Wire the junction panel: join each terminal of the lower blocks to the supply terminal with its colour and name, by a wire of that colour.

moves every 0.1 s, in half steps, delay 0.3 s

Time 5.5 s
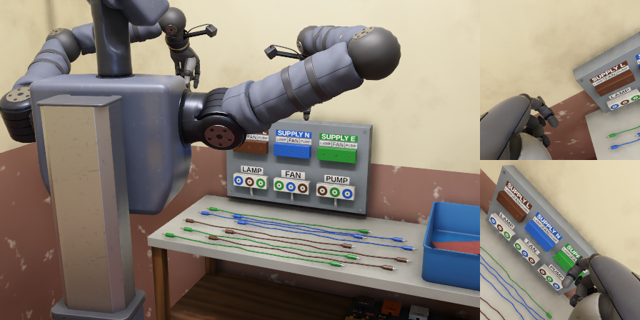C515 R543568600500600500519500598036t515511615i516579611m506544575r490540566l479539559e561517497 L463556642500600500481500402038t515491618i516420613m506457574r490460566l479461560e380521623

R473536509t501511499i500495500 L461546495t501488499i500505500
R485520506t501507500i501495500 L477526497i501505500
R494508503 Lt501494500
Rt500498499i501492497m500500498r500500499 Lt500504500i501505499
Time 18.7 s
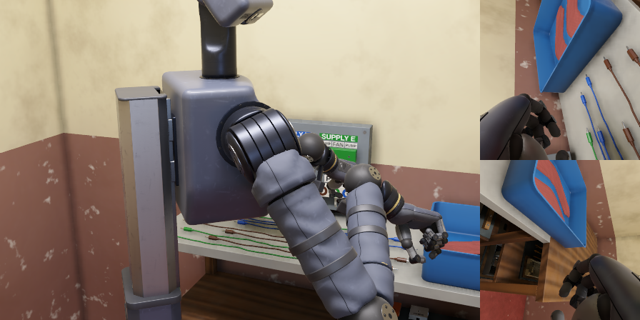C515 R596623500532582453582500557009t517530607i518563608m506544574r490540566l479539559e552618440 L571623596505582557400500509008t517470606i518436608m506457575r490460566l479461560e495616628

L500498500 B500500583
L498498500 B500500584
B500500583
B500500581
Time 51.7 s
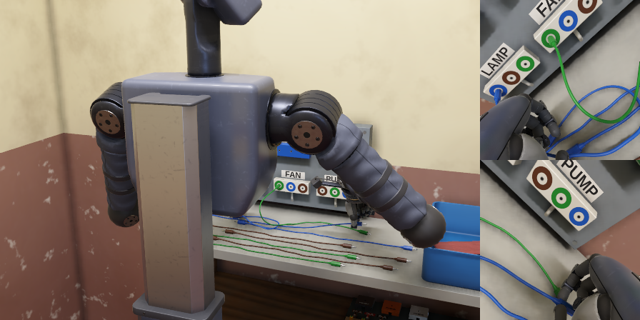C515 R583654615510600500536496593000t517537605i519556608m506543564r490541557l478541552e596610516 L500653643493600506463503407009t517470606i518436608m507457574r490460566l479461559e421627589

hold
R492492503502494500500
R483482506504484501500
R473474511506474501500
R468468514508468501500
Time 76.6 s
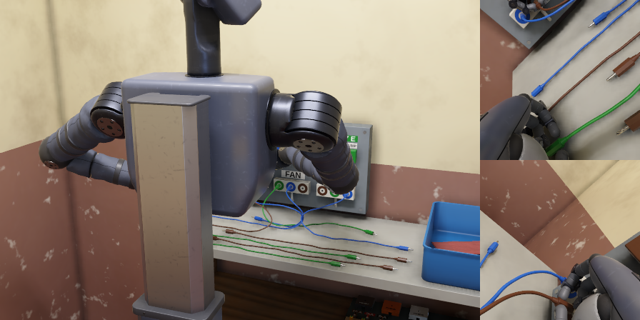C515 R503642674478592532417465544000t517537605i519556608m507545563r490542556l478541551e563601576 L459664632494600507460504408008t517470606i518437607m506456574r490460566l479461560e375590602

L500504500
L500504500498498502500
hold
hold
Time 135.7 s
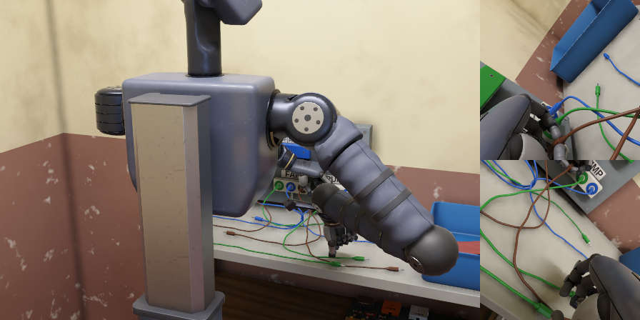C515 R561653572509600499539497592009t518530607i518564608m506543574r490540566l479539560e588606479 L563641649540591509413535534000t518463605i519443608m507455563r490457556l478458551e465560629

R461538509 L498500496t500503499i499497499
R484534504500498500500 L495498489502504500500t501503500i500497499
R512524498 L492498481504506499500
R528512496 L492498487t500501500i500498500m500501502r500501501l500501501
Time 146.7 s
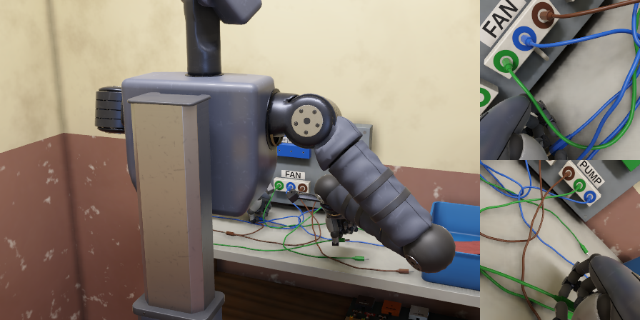C515 R564651579509600499538497592000t517540604i519560607m506545562r490542556l478542551e590609486 L513664652495600507440503420007t516469606i518436607m506457574r490460566l479461560e433572634

Lt504502501i500501500
Lt501496500i500505500
Rt504519486r500501500
Lt501496500i501505500
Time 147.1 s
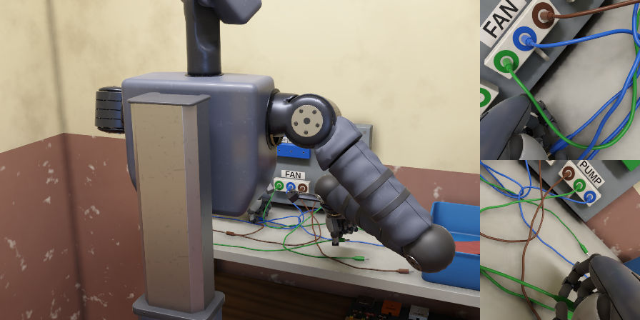C515 R564651579509600499538497592000t517540604i519560607m506545562r490542556l478542551e590609486 L513663652495600508440503420008t517469606i518437608m506457574r490460566l479461560e433572634

Li501505500
Lt501502500i500501500
Lt502492495i501509495m500500498r500500498l500499499
Lt503482489i503517489m500500497r500500497l500500497
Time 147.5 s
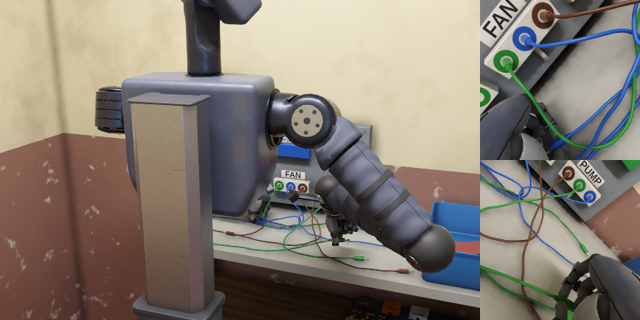C515 R564651579509600499538497592000t517540604i519560607m506545562r490543556l478542551e590609486 L513663652495600508440503420002t516466606i518441608m506457574r490460566l479461560e433572634

Lt504478486i505521485m500500497
Li504520487m500500497r500500497l501500497
Lt504480488m500500497r500500497
L498504498i504520487m500500497l501499498
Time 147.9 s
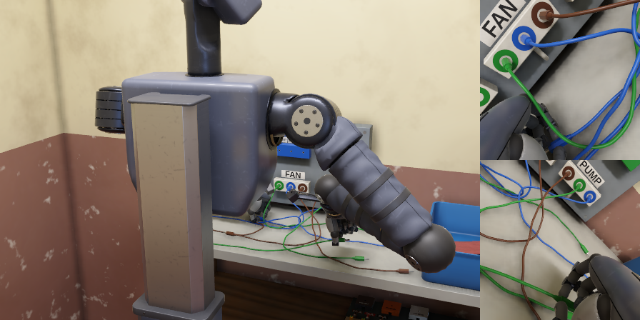C515 R564651579509600499538497592000t517540604i519560607m506545562r490543556l478542551e590609486 L513664652495600507440503420000t516465605i519443607m506457573r490460565l479461559e433572634

Lt505480488i504521486m500500497r500500497l500500498
L498494498
L498478498m500500497r500499497l500500498
L498454502
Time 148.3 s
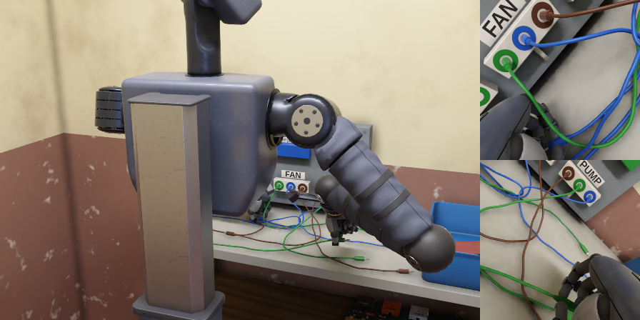C515 R564651579509600499538497592000t518540604i519560607m506545562r490543556l478542551e590609486 L513664651495600508441503420000t516463604i519443607m506457569r490460561l479461555e433572634

L497432504t505479487i505522485m500500497r500499498l500499498e489452509
L497422504
L495422505
L495434507i505522484m500499499r500499499l500499499
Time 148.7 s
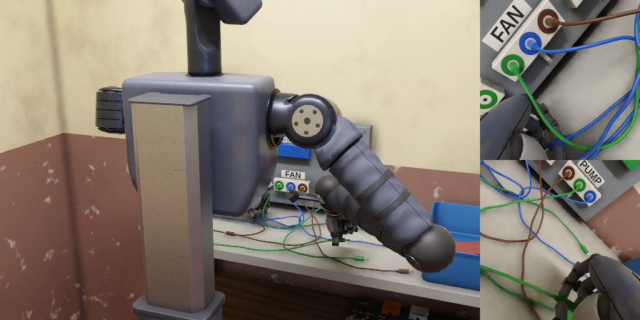C515 R564651580509600499538497592000t518540604i519560607m506545562r490543556l478542551e590609486 L513659651495600507441503420000t516463604i519443607m506457566r490460558l479460553e432569635

L495454505
L498474502
Lm500499499r499499499l500499500
L500498500
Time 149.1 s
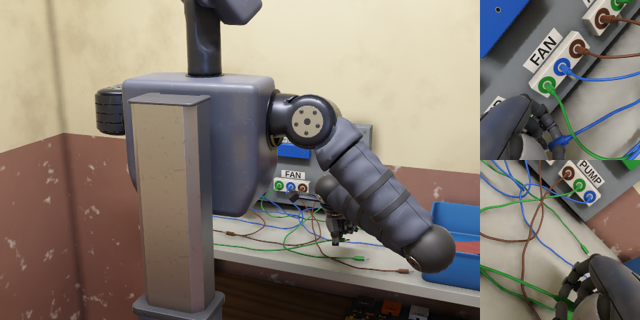C515 R564651579509600499538497592000t518540604i519560607m506545562r490543556l478542551e590609486 L512643652495600508441503420000t516463604i519443608m506456564r490459557l478459552e428558636

hold
hold
L496500499500498500500
L479498495500494500500e488492500
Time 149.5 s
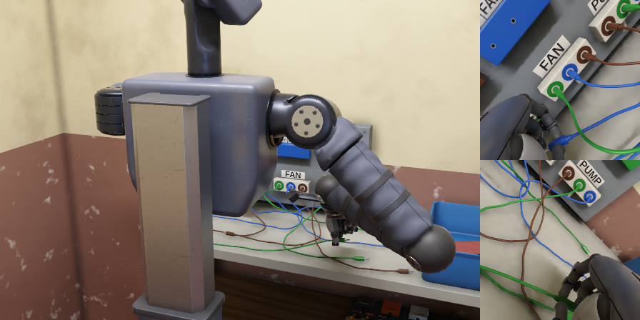C515 R564651579509600499538497592000t518540604i519560607m506545562r490543556l478542551e590609486 L512640653495600508441503420000t516463604i519443608m506455562r490458556l478458551e427556636

L460496489500490500500e471494498
L433494484500484500500e451498494
L415498479500478500500e440498491
L404510478500474500500e434504488
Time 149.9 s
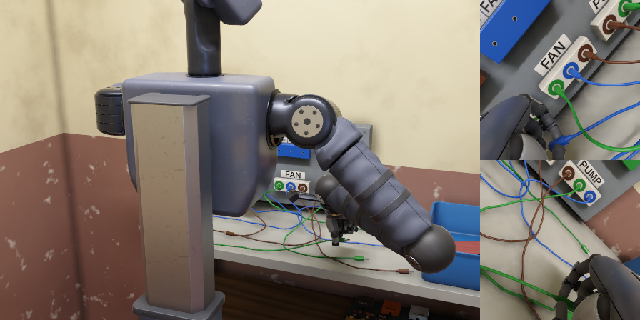C515 R564651580509600499538497592000t518540604i519560607m506545562r490543556l478542551e590609486 L510640652494600507442503419000t516463604i519443608m506455562r490458556l478458551e426556636

L405524482500472500500
L416546489500474500500
L427564495500476502500
L447578497500480502500e485546490
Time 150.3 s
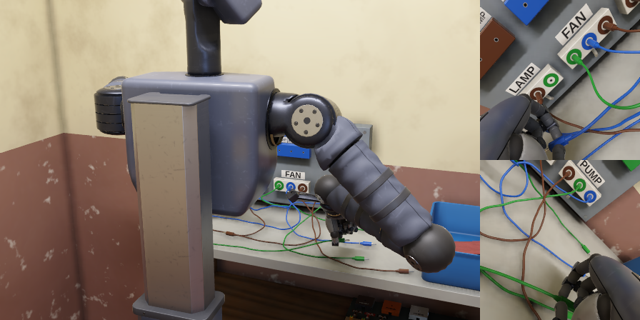C515 R564651579509600499538497592000t518540604i519560607m506545562r490543556l478542551e590609486 L493640648494600507455503411000t516463604i519443608m506455562r490458556l478458551e413556635

L467580498500484500500e505542495
L486566500500490500500
L496546501
L502524500500498500500
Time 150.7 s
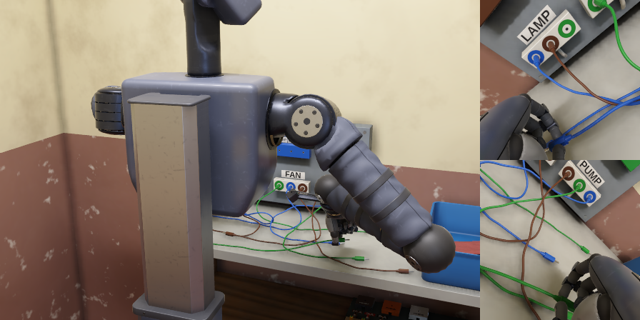C515 R564650579509600499538497592000t518540604i519560607m506545562r490543556l478542551e590609486 L478650647492600506471503404000t516463604i519443608m506455562r490458556l478458551e405564631

hold
L500500500
hold
hold
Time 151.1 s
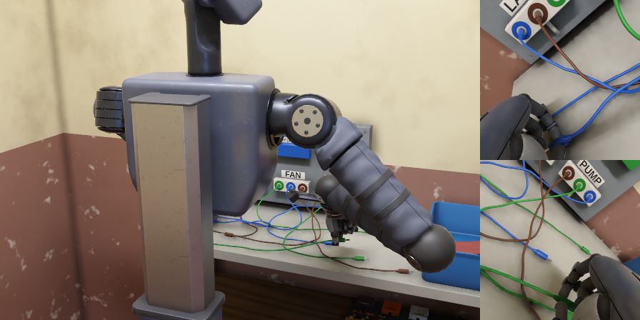C515 R564651579509600499538497592000t518540604i519560607m506545562r490543556l478542551e590609486 L476663647492600505477503403000t516463604i519443608m506455562r490458556l478458551e407571631

hold
hold
Lt503486492i503516490r500499500
Lt501496498i501504498r500499500
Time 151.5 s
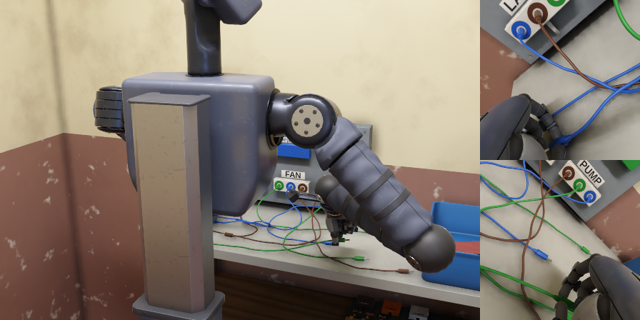C515 R564651579509600499538497592000t518540604i519560607m506545562r490543556l478542551e590609486 L476663647492600505477503403000t516463604i519443608m506455562r490458556l478458551e407571631

Lt500501500i500499500r500501500
Lt500502500i499498500r500501500
Lt500503501i499497500
Lt500505501i499495499m500500501r500500501l500500501
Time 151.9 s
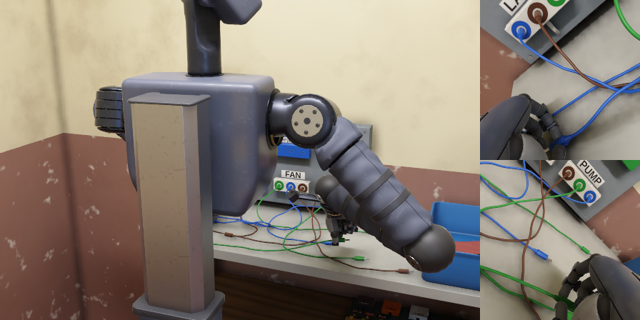C515 R564651579509600499538497592000t518540604i519560607m506545562r490543556l478542551e590609486 L476663647492600505477503403000t516463605i519443608m506455562r490457556l478458551e407571631

Lt501506502i500495499m500501505r500500503l501502503
Lt501503500m500502507r500501503l501503504
Li500499500m500502507r500501507l500501504
Lt501499500m500500506l500500503
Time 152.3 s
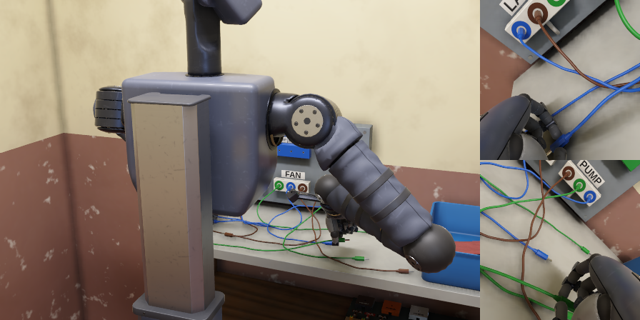C515 R564651579509600499538497592000t518540604i519560607m506545562r490543556l478542551e590609486 L476663647492600505477503403005t516467606i518439608m506455562r490458557l478458551e407571631

L500494500m500500505l500500503
L500478500r500500502
L500458500m500500502r500500502
L500436500l501500501e484462502
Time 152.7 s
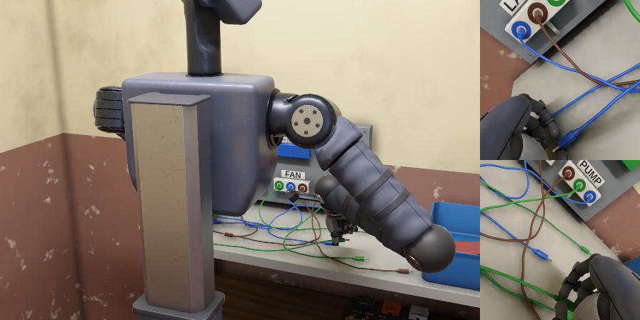C515 R564651579509600499538497592000t518540604i519560607m506545562r490543556l478542551e590609486 L476663647492600505477503403009t517470606i518436608m506457571r490460563l478460556e407571631

L500430498l501500501e486458502
L500442500e488462502
L500462500l500500501
L500482500
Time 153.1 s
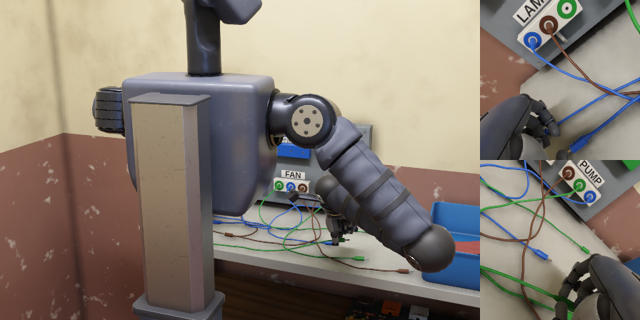C515 R564651580509600499538497592000t518540604i519560607m506545562r490543556l478542551e590609486 L476657647492600505477503403008t518470606i518436608m506457574r490460565l478460558e405566631

hold
hold
R499494522502492500500 L498500502
R497488543504484501500 L499502504
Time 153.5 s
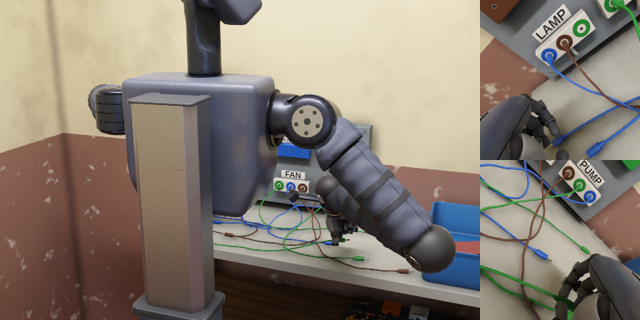C515 R564651579509600499538497592000t518540604i519560607m506545562r490543556l478542551e590609486 L476646646492600505477503403008t518469606i518436608m506457574r490459566l478461559e403560631

R489482554504476503500 L497504506500502500500
R483476557506470501500 L497504506
R480472561508468501500 L495504507500502500500
R480474565508466503500 L495504509500504500500
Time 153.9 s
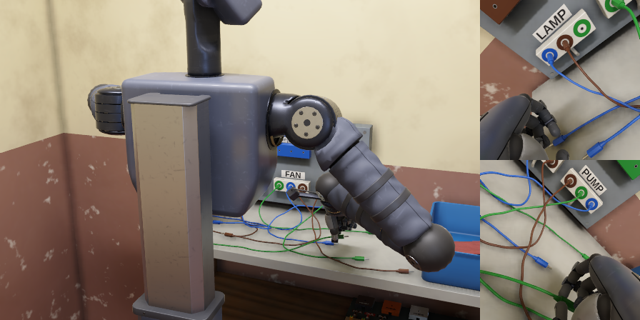C515 R564650583509600501534496594000t518540604i519560607m506545562r490543556l478542551e591610490 L475646647492600505477503403008t518469606i518436608m506457574r490459566l478460559e403560631

R481474569510466503500 L495506509
R479476569510466503500 L495506511500504500500
R474478566508464503500 L493506511500504500500
R468482563508464503500 L492506513500504500500
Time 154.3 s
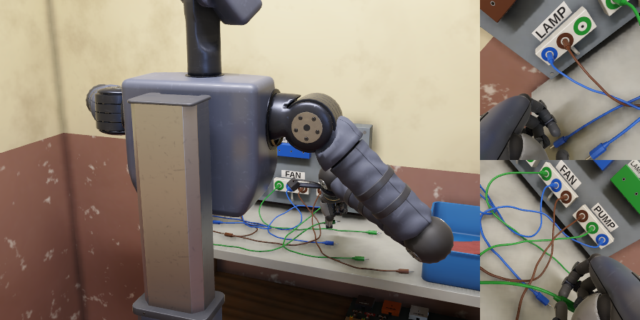C515 R560645596507599507513492599000t518540604i519560607m506545562r490543556l478542551e594610500 L475647648492600505475503403008t518469606i518436608m506457574r490459566l478460559e401560631

R459486560510466503500 L492508513500504500500
R453490558510466503500 L492508515500506500500
R449494555508466501500 L490510517500506500500
R444498551508466501500 L490508517500504500500
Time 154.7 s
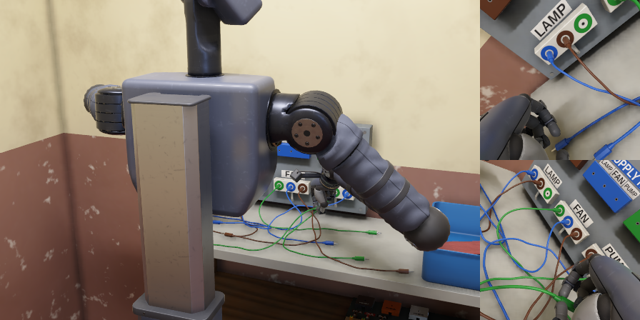C515 R554639612502599516484485597000t518540604i519560607m506545562r490543556l478542551e596609513 L473648651492600506472503404008t518469606i518436608m506457574r490459566l478460559e400560630

R440500550508466503500 L492508515500504500500
R440500550508466503500 L492508515500506500500
R442500550508466503500 L494508513
R442498550510466503500 L493506511500504500500
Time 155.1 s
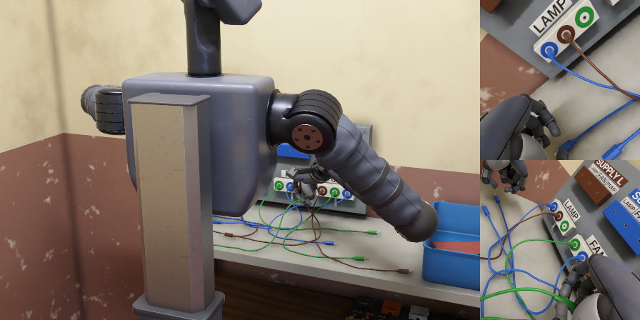C515 R544638623498598521462480590000t518540604i519560607m506545562r490543556l478542551e595611526 L472650654492600506469503405008t518469606i518436608m506457574r490459566l478460559e398560629

R442498552510466503500 L493506511500504500500
R442500552508464503500 L495506511
R440500552508464501500 L495506509500502500500
R443504556508466501500 L495504507500504500500
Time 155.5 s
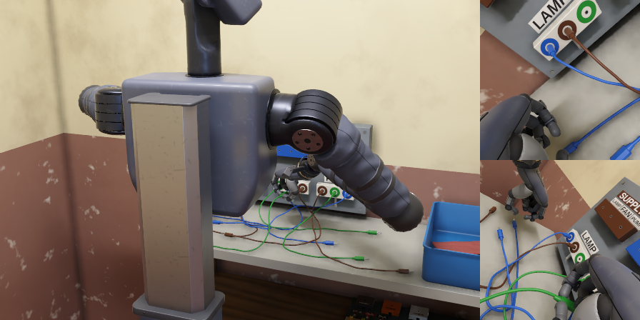C515 R529638636489596526439473574000t518540604i519560607m506545562r490543556l478542551e591610539 L470652658492600506465503406008t518469606i518436608m506457574r490459566l478460559e396560629

R448516565508470503500 L495502507
R457528570506476503500 L497502504
R471528558506482501500 L499502504
R485522542504490499500 L498502502500502500500
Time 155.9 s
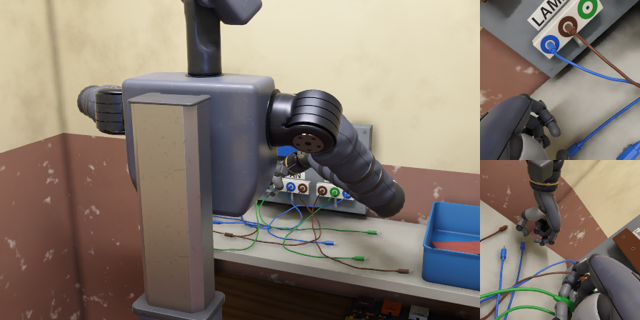C515 R516638648481594528422468554000t518540604i519560607m506545562r490543556l478542551e584608555 L469653660493600506463503407008t518469606i518436608m506457574r490459566l478460559e396561628

R495512521502496500500 L500500500e502494502
hold
hold
hold
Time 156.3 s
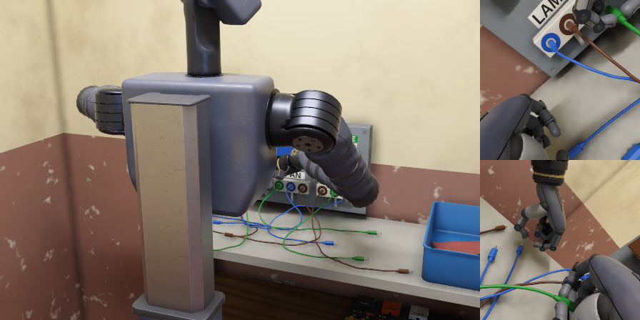C515 R509644661475593528416465541000t518540604i519560607m506545562r490543556l478542551e572606567 L468654661493600506462503408008t518469606i518436608m506457574r490459566l478460559e395561628

hold
hold
hold
hold
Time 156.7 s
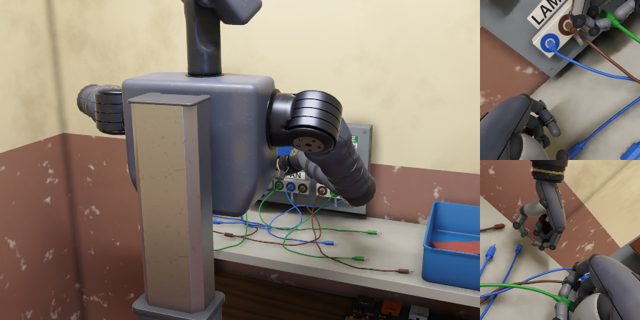C515 R509644661475593528416465541000t518540604i519560607m506545562r490543556l478542551e571606567 L468653661493600506462503408008t518469606i518436608m506457574r490459566l478460559e396560628

R502500498
hold
hold
hold
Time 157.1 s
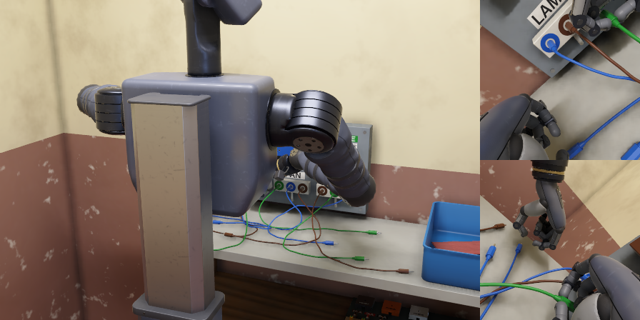C515 R509644662475593528416465541000t518540604i519560607m506545562r490543556l478542551e571606567 L468653661493600506462503408008t518469606i518436608m506457574r490459566l478460559e396560628

R504496512 L500516500500496500500
R507496525 L502532500500492498500
R510496531502500498500 L502540502500492498500
R510498529 L502540502500494500500
R509498523 L502532500
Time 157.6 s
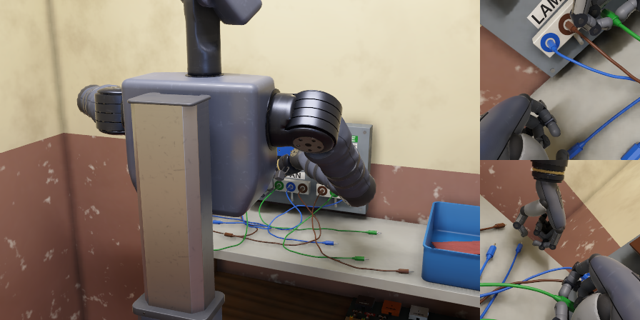C515 R510644662475593528416465541000t518540604i519560607m506545562r490543556l478542551e571606568 L468655661493600506463503407008t518469606i518436608m506457574r490459566l478460559e396561629

R506500515502502500500 L502522498
R507498511504502499500 L500512498
R509494509504502499500 Le502496502
R511490509504504498500
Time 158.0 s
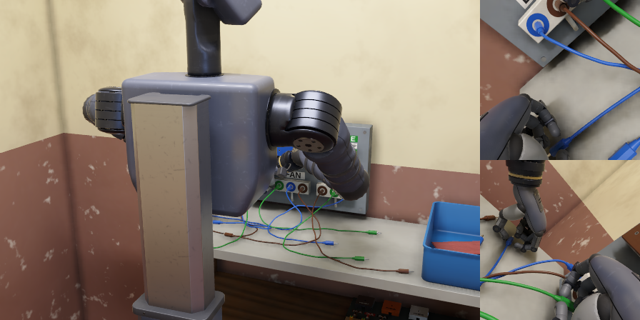C515 R511644668476593529415466540000t518540604i519560607m506545562r490543556l478542551e568604572 L469662661493600506467503406008t518469606i518436608m506457574r490459566l478460559e399567629

R513486510506504497500 Lt500501501
R515486510506504497500
R516488512506504497500
R514492512 Li499500501
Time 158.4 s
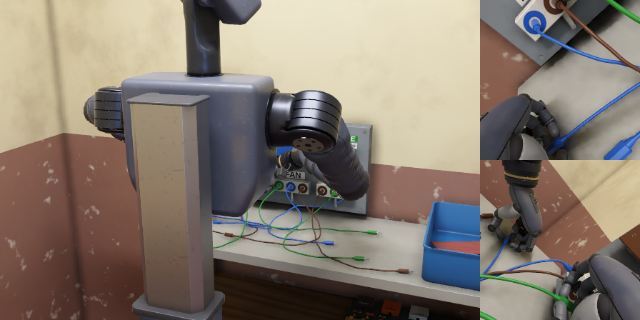C515 R512643669478592532415465540000t519540605i519560607m506545562r490543556l478542551e569604571 L469664661493600506467503406008t518470606i518437607m506457574r490459566l478460559e400567629

hold
hold
hold
hold
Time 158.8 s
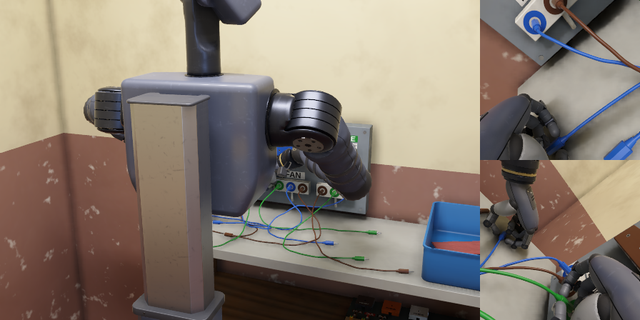C515 R513641670480591535415466540000t519540605i519560608m506545562r490543556l478542551e570604571 L469664661493600506467503406008t518469606i518437607m506457574r490459566l478460559e400567629

Lt499501501
hold
Li499499501
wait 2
R504496501t502517488i503482488 Lt500498501i500502501
R500498498t501508496i501492496 Lt500495500i500505500
R498498496t500499500i500501500
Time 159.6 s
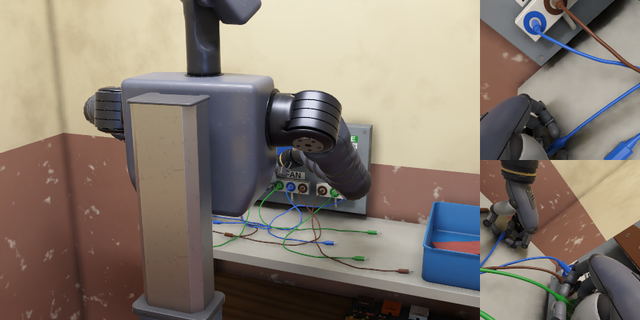C515 R513641670480591535415466540000t519540605i519560608m506545562r490543556l478542551e570604571 L469664661493600506467503406008t517470606i518437608m506457574r490459566l478460559e400567629

R498498496t500498500i500502500 Li500505500
R493498489502496500500t501497500i500503500 Li500504500
R488500483504494498500 Lt501499499i501503499
R490500487504496498500i500501500 Lt502490494i502511494m500500498r500500497l501500498
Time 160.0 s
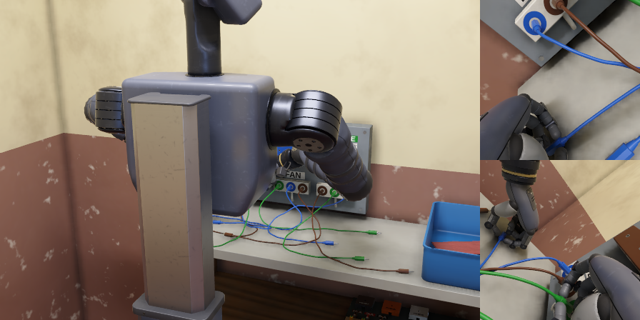C515 R513641670480591536415466541000t518539606i519561608m506545562r490543556l478542551e570604571 L469664661493600506467503406002t517466606i518441607m506457574r490459566l478460559e400567629

Rt499496500i499499500m500499505r500499502l500499504 Lt503482488i504517488m500500497
Rm500498507r500498506l500499503 Lt503480487i504519487m500500497r500500497l501500497
Rt498496501m500499508r500499504l501498506 Lt503479488i505520487m500500497r500500497
Rt499498501m500500506l500500503 Lm500500497r500500497l501500498
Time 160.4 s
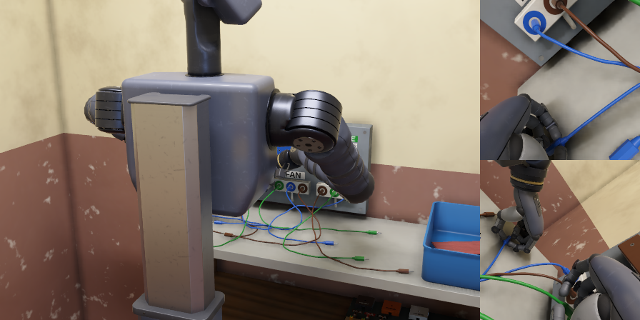C515 R511641667480591537414466537003t519536606i519564608m506545562r490543556l478542551e571605569 L469664661493600506467503406000t518464605i519443606m506457573r490459565l479460558e400567629

Rm500500505r500500502l500501503 Lm500500497r500500497l500500498
Rm500500502l500500502 L498504498m500500497r500500497l500500498
R498498502m500500502r500500502
Rr500500502 Li505521486m500500497r500499497l500499498
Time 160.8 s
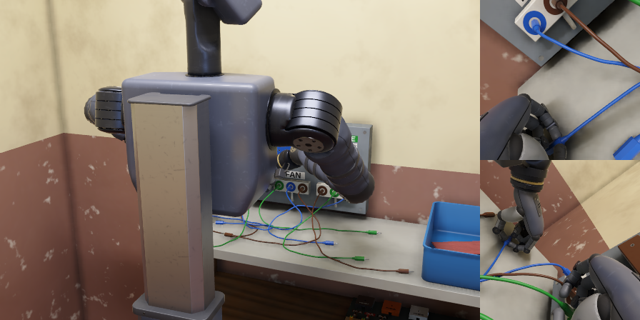C515 R511641667480591537414466537006t518532606i518563608m506544571r490541561l478540556e571605569 L469664661493600506467504406000t518463604i519443607m506457569r490460562l479460556e400567629

Rr500500502l501500501
Rr500500502l501500501
Lm500499498r500499498l500499498
Rt500505500i501495500r500499502l500499501 L498496498
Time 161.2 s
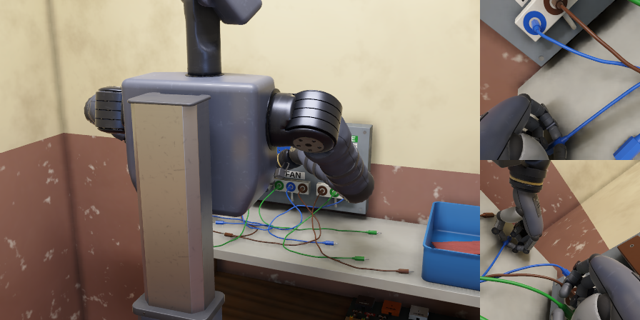C515 R511640667480591537414466537006t518532606i518563608m506543574r490541563l478540558e571605569 L469664661493600506467504406000t518463604i519443607m506457566r490460559l479460553e400567629

L498482498
Ri501495500 L498464500i505521485m500499499r499498499
Ri500495500 L500446500
Ri500495500 L500444500e490466499
Rt500501500i500495500 L500458500
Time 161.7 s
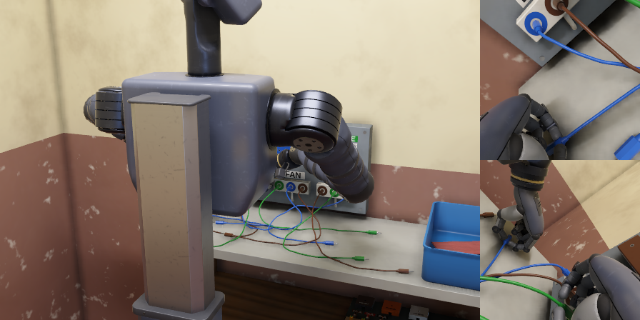C515 R511640667480591537414466537003t518534606i518560608m506543574r490540566l478539559e571605569 L469663661493600506467503406000t518463605i519444607m506456563r490458556l478459551e399566629

R502500504t500502500i500498500 L502476500
R507500509t500499499i500499499 L500490500
R510498513t501509495i502490494m500500499r500500498l501500499
R512498517500500500500t502518488i504482487m500500497r500500497l501500497 L500500500
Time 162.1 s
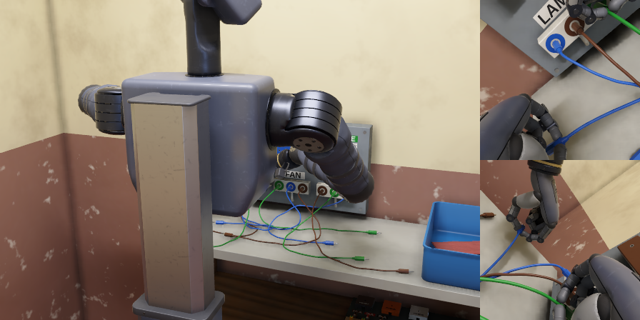C515 R511640667480591537414466537000t518537607i519554609m507543574r490540566l478539560e571605569 L469652661493600506467503406000t518463605i519444607m506455563r489457556l478458551e396560629

R517496520t502524483i505477482
R521496524t502524483m500500497r500500497l501500497
R523498525m500500497r500500497l501501497
R523496525m500500497
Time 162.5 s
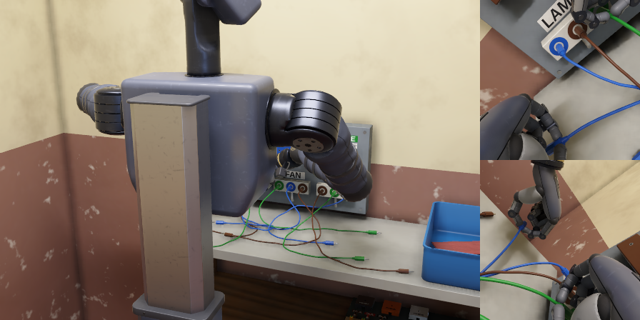C515 R511640668480591537413466537000t519537606i520553608m507544573r490540565l479539558e570604571 L468650660493600506467503406000t518463605i519444607m506455563r489457556l478458551e396559628

R516496516m500500497r500500497l500500498 Lt502481488i505521484
R509496509m500500497l500500498
R507496505m500500497r500501497l500500498
R507498505
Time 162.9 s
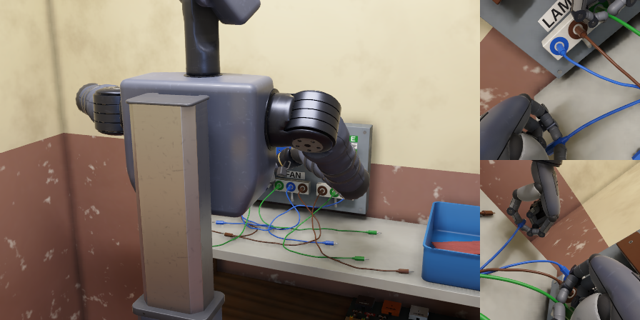C515 R512641669479591536413466536000t519538606i520553608m507544569r490540561l479540555e569603572 L468650660493600506467503406000t518463605i519444607m506455563r489457556l478458551e396559628

Rt502523483i505477481m500500497r500501498l500501498
R507496505
hold
Rm500501499r500501499l500501499
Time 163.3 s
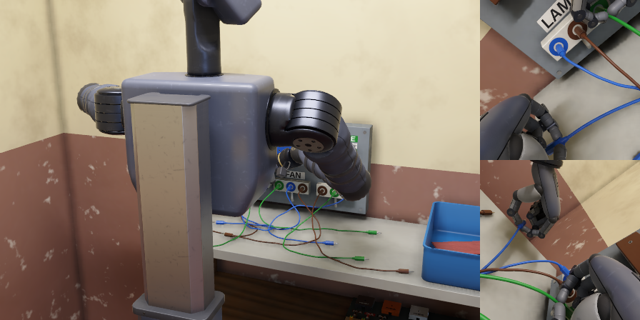C515 R512641669480591537413466537000t519538606i519553608m507544565r490540558l479540553e569604571 L469650661493600506467503406000t518463605i519444607m506455563r489457556l478458551e396559629

R504496503t502521485i505480483m500501500r500501500l500501500 L504496499500502500500
R500496498t500510494i502491491m500500504r500499502l500500503 L510490499500506498500
R498496496t499498500i499506498m500498508r500499505l501498507 L516480498501514496500
Rt499492500i499511499m500499506l500498505 L524470495503522496500
